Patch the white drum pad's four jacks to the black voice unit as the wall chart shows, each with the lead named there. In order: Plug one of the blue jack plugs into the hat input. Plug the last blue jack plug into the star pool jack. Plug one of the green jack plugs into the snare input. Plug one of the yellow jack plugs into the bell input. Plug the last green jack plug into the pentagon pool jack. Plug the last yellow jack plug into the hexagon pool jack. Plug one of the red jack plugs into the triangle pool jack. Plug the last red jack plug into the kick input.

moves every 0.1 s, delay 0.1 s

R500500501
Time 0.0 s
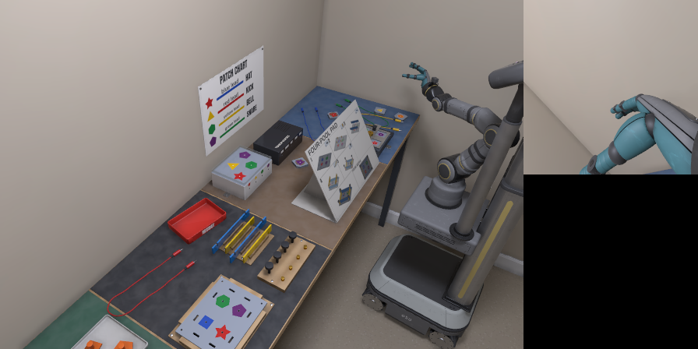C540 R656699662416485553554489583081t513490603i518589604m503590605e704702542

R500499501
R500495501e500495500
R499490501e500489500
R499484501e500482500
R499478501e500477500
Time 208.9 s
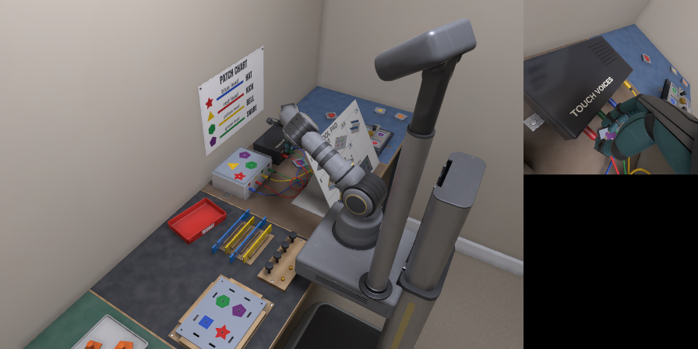C540 R526751593482596481550526583020t512523604i520555605m505556605e529671505

R492434488514495511500t500485500i500514500m500514500
R488441487517493513500i500511500
R487449487518493513500
R486457488517494513500
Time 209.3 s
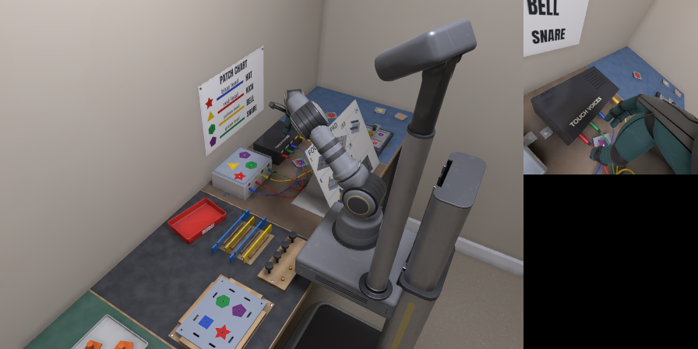C540 R524730590472596493543519588045t512511605i520568606m505569605e534656495

R489467490514495510500
R493480494
hold
hold
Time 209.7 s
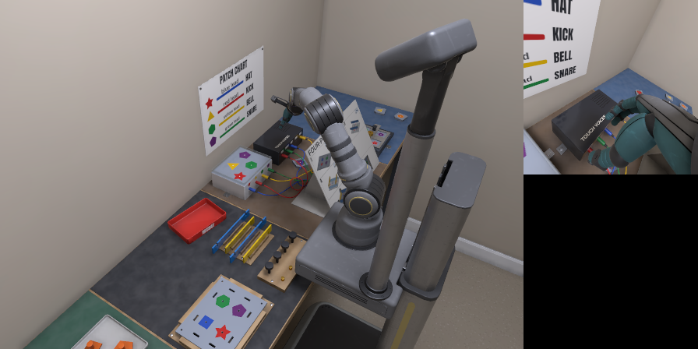C540 R519718587461592507536508593050t512508604i520570605m505571605e541646486

hold
hold
hold
hold
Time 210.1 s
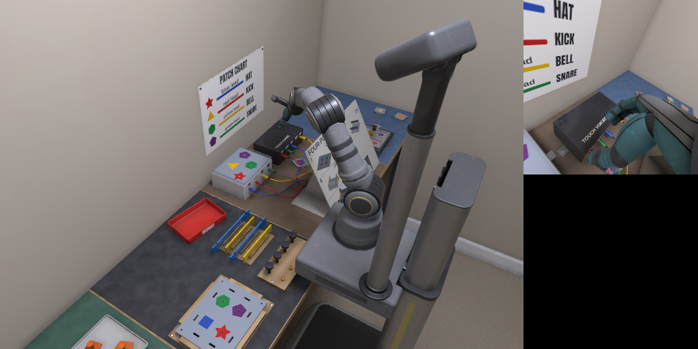C540 R519717587460591508535508593050t512508604i520570605m505571605e542645485

hold
hold
hold
hold
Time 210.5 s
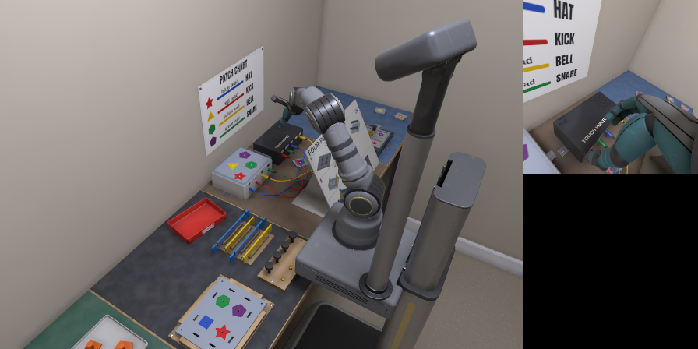C540 R519717587460591508535508593050t512508604i520570605m505571605e542645485

done
